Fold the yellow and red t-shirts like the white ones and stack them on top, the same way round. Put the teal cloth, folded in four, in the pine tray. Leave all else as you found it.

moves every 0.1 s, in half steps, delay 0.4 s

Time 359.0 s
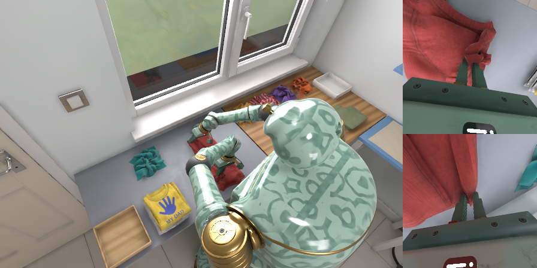C552 R496761435448586499433459439014e586678419 L536758381486597479418477448010e505672342

R516500509508504488500 L531500520512498484500
R516498509508504488500 L532498521512498484500
R517500510508504488500 L535498521513498482500
R519498512507506490500 L535498521513500485500
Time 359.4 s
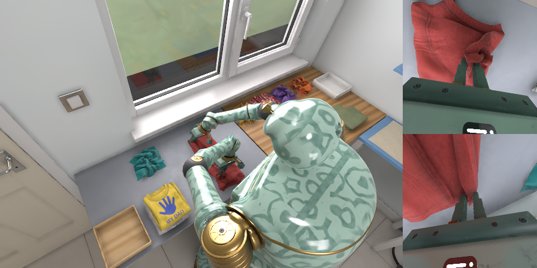C552 R498761436454589504429466439014e585676420 L540758384494599485417487446014e502672341

R517498510507506490500 L535498521513500485500
R517494510506504487503 L532494518513498485503
R515486508506504487500 L525486514512498487500
R512476505504504487500 L516478509511498491503
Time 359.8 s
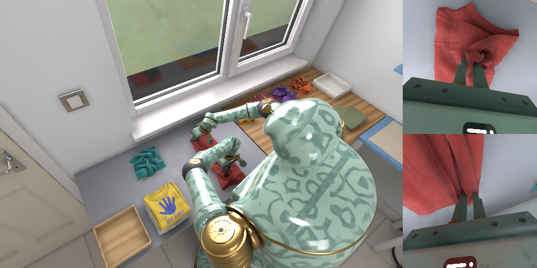C552 R501761438462592510424475439014e584674421 L547758388506600494417502444014e501675340

R514466502501506487500 L512466505510498495500
R517456502499510486507 L506460503507494498505
R521454500497518489500 L501460499504484501500
R525458499492526490505 L495464493500474503504
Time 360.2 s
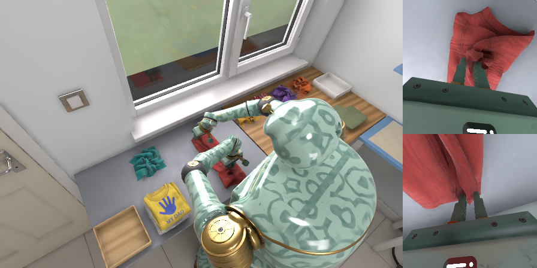C552 R505759440470594516421484441017e583672423 L552756392515599503418514444019e501677338

R533460500491532489500 L492468488500470503500
R537460498491532489504 L488470484500470503504
R541462497492528490500 L485472481500472503500
R544464496494526492503 L482472481500474503504
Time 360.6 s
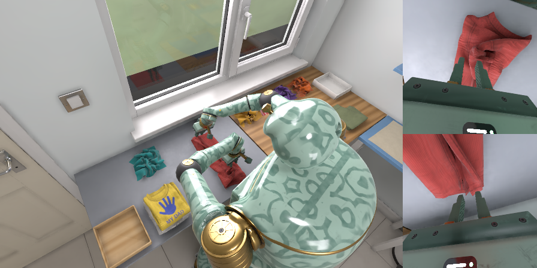C552 R508750441479596517414491449029e584665426 L553748392515599509423517438028e496674338

R545466498493526493500 L481476480500476503500
R542468498493524493500 L480480477499478501500
R541472497493520493500 L480482477499480501500
R537476495495518493504 L482482478499482501504
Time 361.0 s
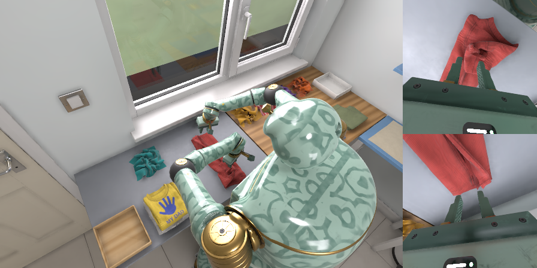C552 R516742441490598515405495470036e587660429 L550742389511599512438516423036e491671338

R532480497497516494500 L484486482500486503500
R527484497496512496500 L487490485499490501500
R517490499497506497500 L492496490499494501500
hold
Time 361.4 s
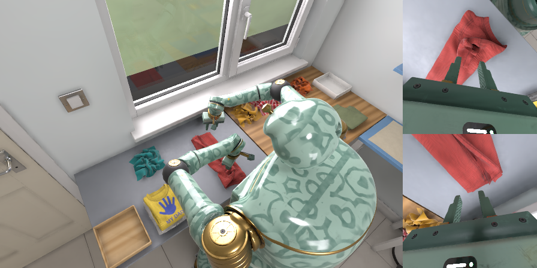C552 R525736441496599512401498486040e594656432 L546737385508599513451515414040e485670335

hold
hold
R508498497499504501500 L500500500499494499500
R518498495497510500500 L500502500499488499500
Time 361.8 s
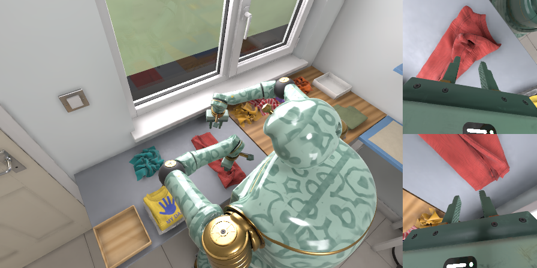C552 R530733440499599510400500493040e598653433 L544736382506599513456514411040e482669334

R528500493496516502500 L501504499499482499500
R534500493494518503500e533494503 L503506500497478497500e504500504
R541498491494522503500 L503508500497474497500
R545498489492526503503 L501508501497470497500
R549500488492528503500 L503508500496468496500
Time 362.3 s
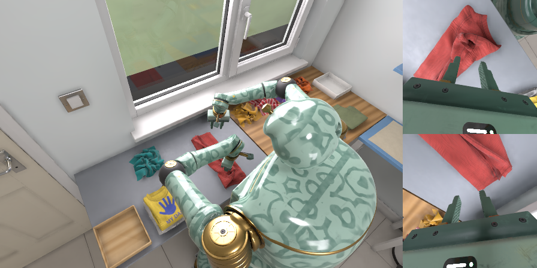C552 R532733440500600509400500498040e599653433 L544736382506599513461514409040e482669334

R553500489492528503500 L503508500496466496497e506506500
R555500487489530503500 L503510500496464496500e507506501
R557498487489532503500 L501510501496462496500e507506501
R559498486489532503500 L503510500496462496500e507510498
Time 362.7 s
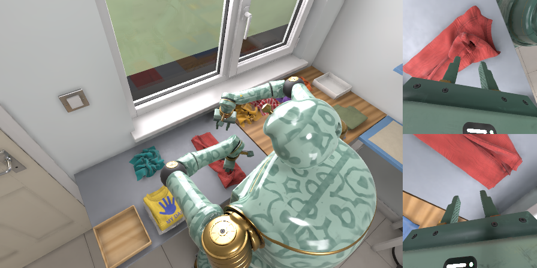C552 R541733438498600504401498515043e608653434 L544738383506599511481512403040e483671334

R556498486490530505500 L503510500496462496500
R556500486492530503500 L503510500496464496500
R553500489492530503500 L503510500496464496500
R550500489490528502500 L501508501496468496500
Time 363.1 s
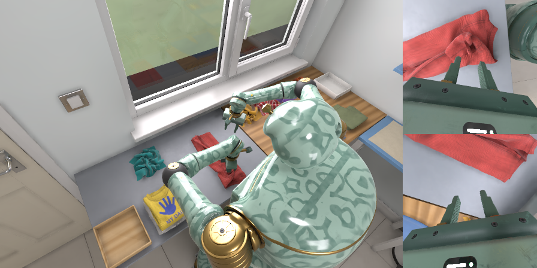C552 R552733436496600498407497537043e620653433 L545740383506599509507509401037e485672334

R548500489490526502500 L501508501496470496500
R542500489492522503500 L501508501497472497500
R538500491494520503503 L503506500497476497500
R529498492494516503500 L503504500497480497500
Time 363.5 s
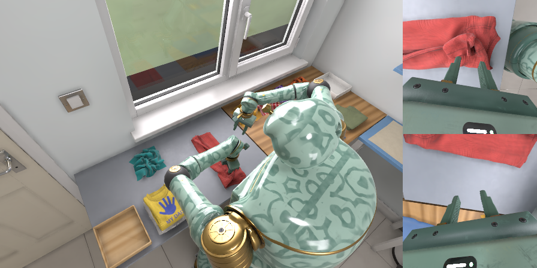C552 R564733433492599493418497557043e633652430 L546742383507599507534505406037e486676333

R521498495496512502500 L500504500499484499500
R513498498497508500500
R504500498
hold
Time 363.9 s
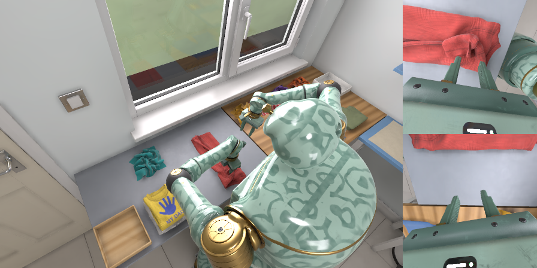C552 R572733432488599489428499569046e643650426 L546744383509599506551501414037e488679331

hold
hold
hold
L501508501
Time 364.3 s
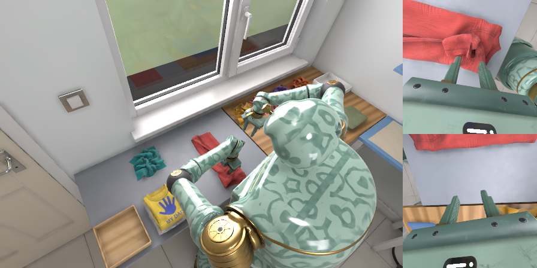C552 R574733431487598488431500573046e646649425 L546744383509599506555500417037e488680331

L501518501
L501526501
L502530504500500500503
L503534503
L502534504
L500530503
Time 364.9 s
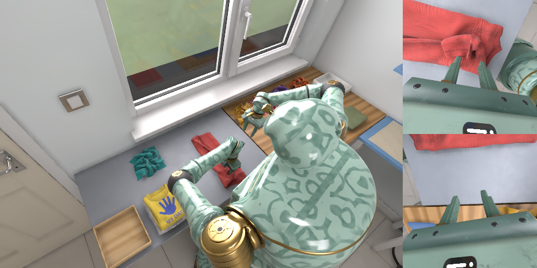C552 R574733431488599488431500573046e646649425 L546747384509599506555500417037e489681331

L501522501500500500490
L501512499
L503504497500500500490
L503500494500500500490
